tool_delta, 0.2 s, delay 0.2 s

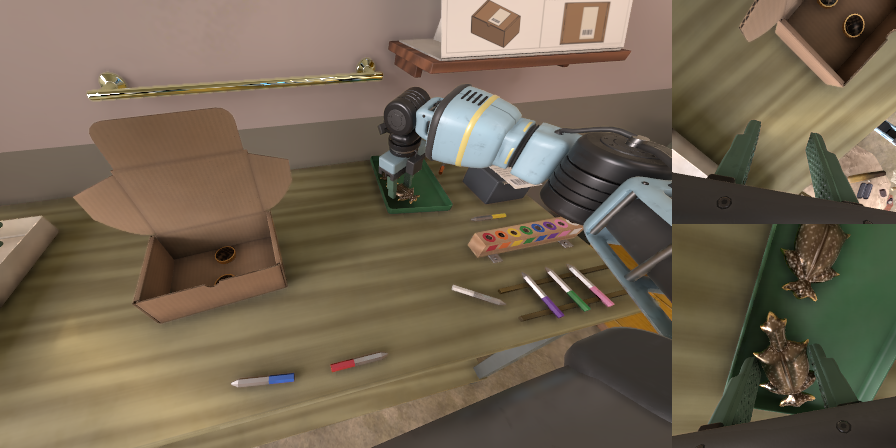R 170 393 516, 14 98 12, 78 -18 60, 48. L -430 218 196, 17 98 5, 74 -9 -67, 45. Base. Head -17 46. Camera 431, 0 72 70, 100 0 0

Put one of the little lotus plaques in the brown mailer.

R508459452489500502479 L500500500 B500500500
